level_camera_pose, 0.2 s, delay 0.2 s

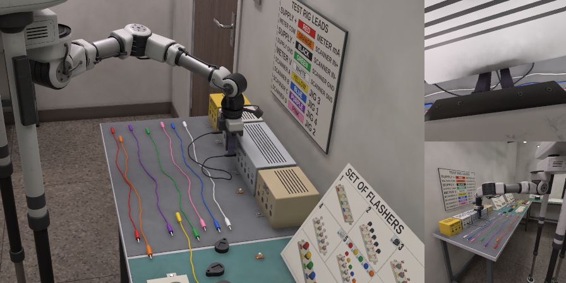R 100 883 1595, 1 100 0, 24 -1 -97, 19. Base. Camera 946, 2 47 88, 100 -5 0
R525721649501600500524499403019 B500500500

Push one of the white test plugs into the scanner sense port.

R519715643501600499506499400019
